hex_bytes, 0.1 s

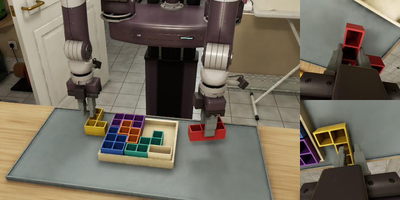R -207 581 770, 0 100 0, -99 0 16, 20. L 160 541 639, 0 100 0, -11 0 99, 32. Base. Camera 650, 0 57 82, 100 1 0

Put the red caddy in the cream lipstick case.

800800800800800800C9788586D7FD7FF7FF600C38800800800
